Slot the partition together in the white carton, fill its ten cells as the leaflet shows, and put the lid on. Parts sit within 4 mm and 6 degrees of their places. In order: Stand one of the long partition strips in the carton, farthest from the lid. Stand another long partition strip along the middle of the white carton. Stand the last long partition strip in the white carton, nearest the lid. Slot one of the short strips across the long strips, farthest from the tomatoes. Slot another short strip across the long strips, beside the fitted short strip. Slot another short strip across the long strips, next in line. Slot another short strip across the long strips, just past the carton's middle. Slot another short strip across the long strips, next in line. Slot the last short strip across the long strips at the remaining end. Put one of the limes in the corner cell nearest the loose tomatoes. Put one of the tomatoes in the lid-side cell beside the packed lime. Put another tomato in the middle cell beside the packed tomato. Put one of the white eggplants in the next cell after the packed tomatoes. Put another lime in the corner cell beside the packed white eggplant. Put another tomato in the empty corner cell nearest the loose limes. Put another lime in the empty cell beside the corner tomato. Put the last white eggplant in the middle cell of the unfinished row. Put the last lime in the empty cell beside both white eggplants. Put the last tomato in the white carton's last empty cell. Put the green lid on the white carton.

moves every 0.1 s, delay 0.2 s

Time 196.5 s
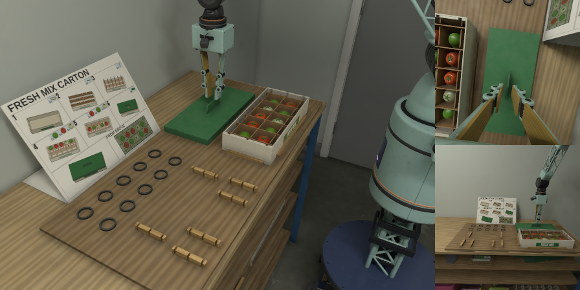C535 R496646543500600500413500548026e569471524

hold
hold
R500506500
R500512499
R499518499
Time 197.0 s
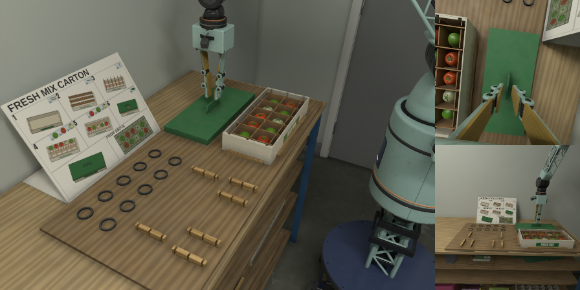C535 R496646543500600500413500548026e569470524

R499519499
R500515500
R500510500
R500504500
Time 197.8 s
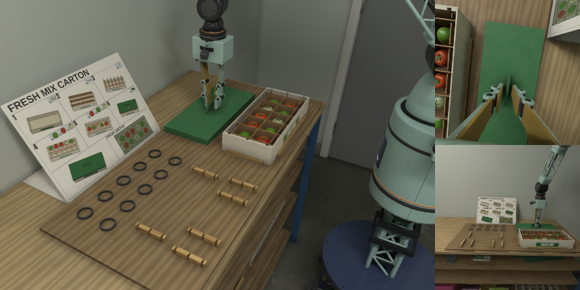C535 R496655543500600500413500548026e563476525

hold
hold
hold
hold
hold
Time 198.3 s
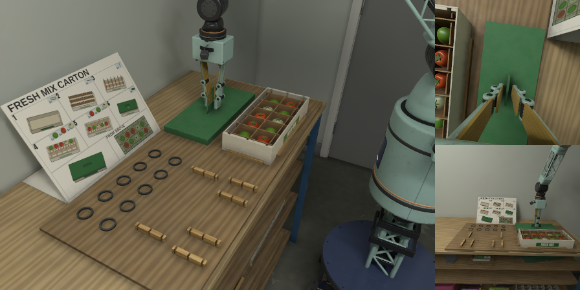C535 R496655543500600500413500548026e563476525

hold
hold
hold
R500493500
R500484500
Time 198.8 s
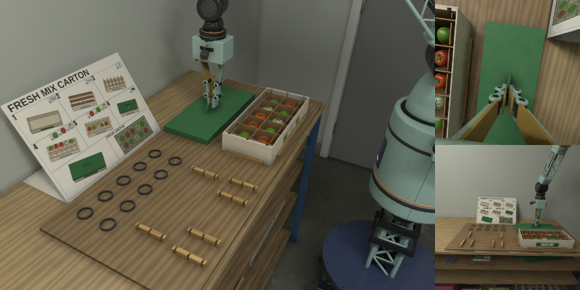C535 R496655543500600500413500548005e563476525

R501470500
R501460500
R505458497
R512465494499500499500
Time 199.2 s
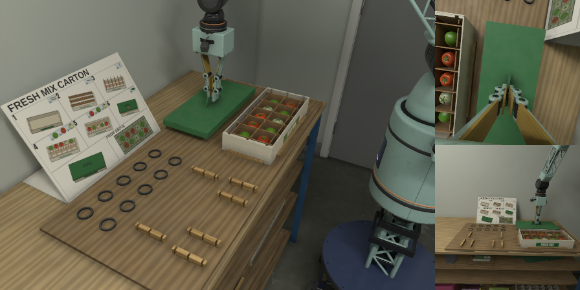C535 R496647543499600500413499548005e568472524

R525476487
R537484480498500498500
R543492476
R545497475
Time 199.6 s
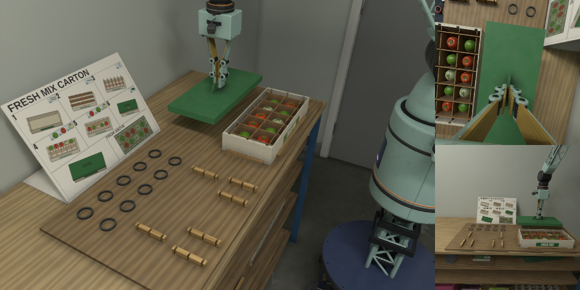C535 R504633539499600499413500549005e579462520

R546500475498500497500
R546500475
R546500476498500497500
R544500476498500497500
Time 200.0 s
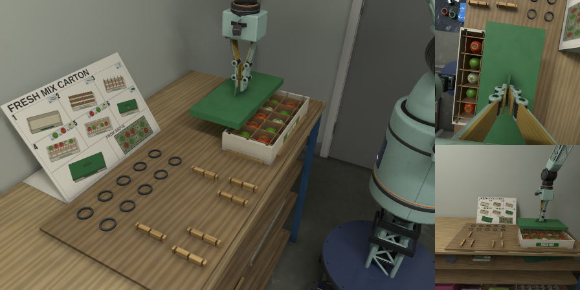C535 R523632529499600498413500549005e591454514

R539503479
R532506483498500497500
R520508489
R509509495498499498500
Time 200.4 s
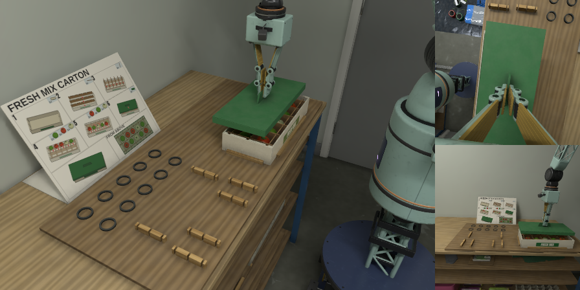C535 R541632519500600498413502549005e601448509

R502506498
R500502500499500499500
hold
hold
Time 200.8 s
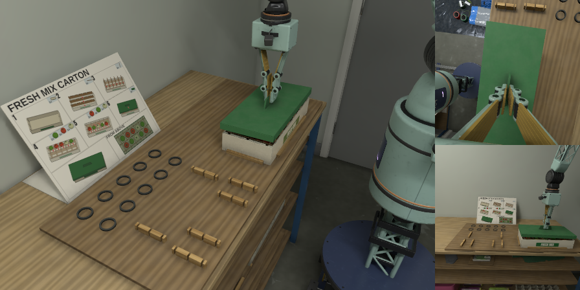C535 R544635517503600496412504548005e600448509

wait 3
R500505500
R500510500
R500509499
R501504497501500501500
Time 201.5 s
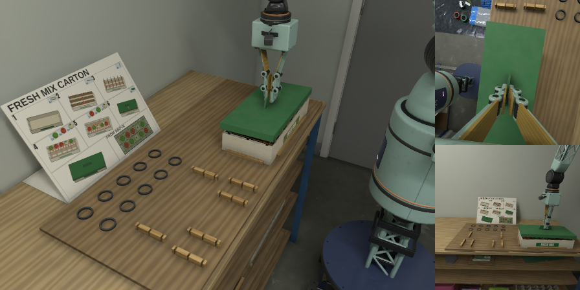C535 R544636517503600495412505548005e599449509

R502503497503500502500
R502506497504500503500
R501509499
R500510500
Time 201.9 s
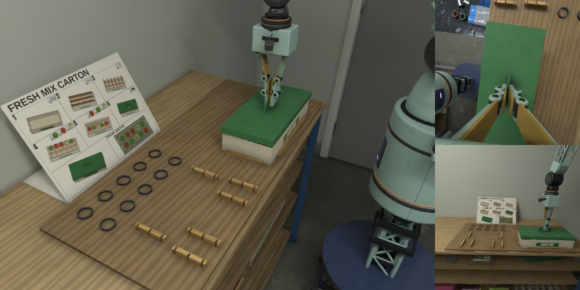C535 R545639516502600497412503548005e597450509

R500510501
R500508500
R500505500
hold
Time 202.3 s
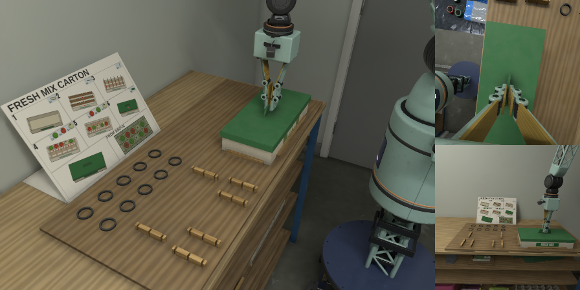C535 R545643516500600499412500548005e594451508

hold
hold
R500501500500500500520
hold
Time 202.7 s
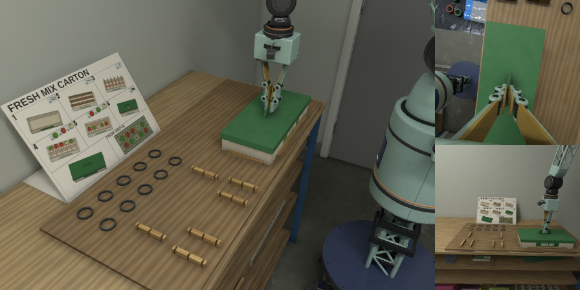C535 R545644516500600499412500548005e593452508

hold
hold
hold
hold
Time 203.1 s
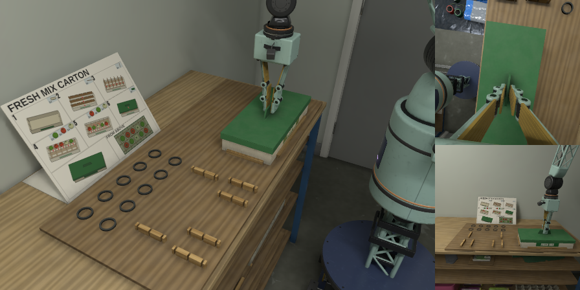C535 R545644516500600499412500548021e593452508

hold
hold
R499492500
R500482500
R501467500
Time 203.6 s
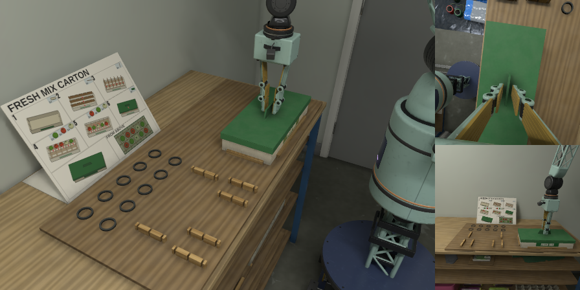C535 R545644516500600499412500548026e593452508

R502456499
R505449497
R507449496
R508454495
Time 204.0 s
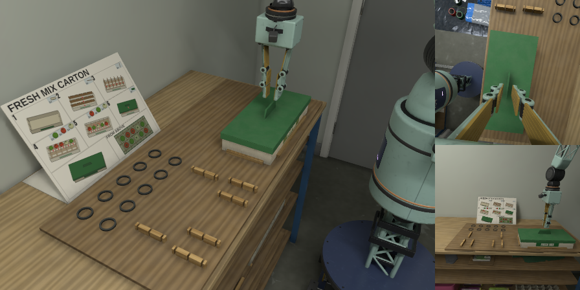C535 R546628516499600500412500548026e606445506

R508460495
R505472496
R503484498
R502494499
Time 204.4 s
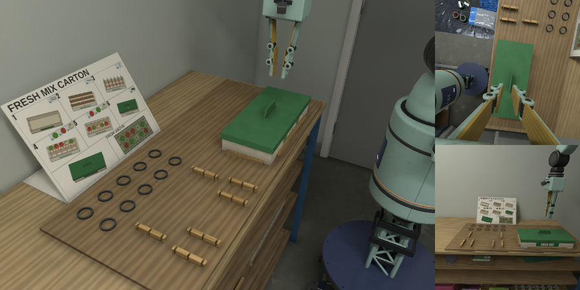C535 R549610514498600500412499548026e626438502

hold
R500500500
hold
hold
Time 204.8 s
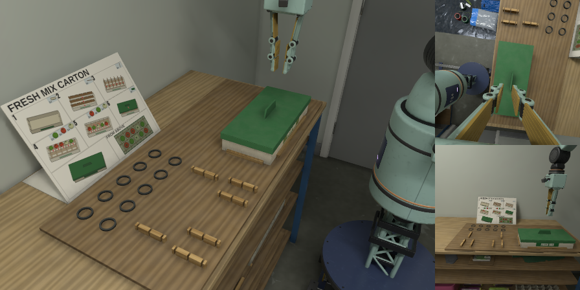C535 R549607513500600500412500548026e630437501

hold
hold
hold
hold
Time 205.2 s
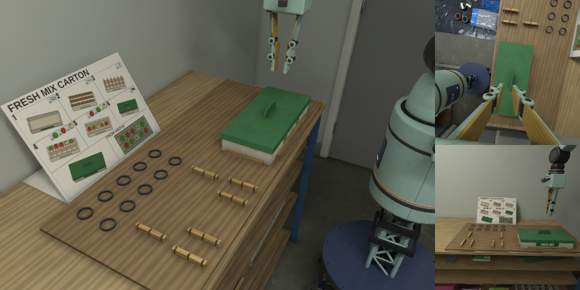C535 R549607513500600499412500548026e630437501

hold
hold
hold
hold
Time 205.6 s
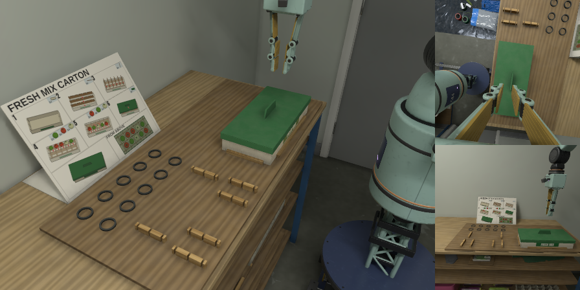C535 R549607513500600499412500548026e630437501

done
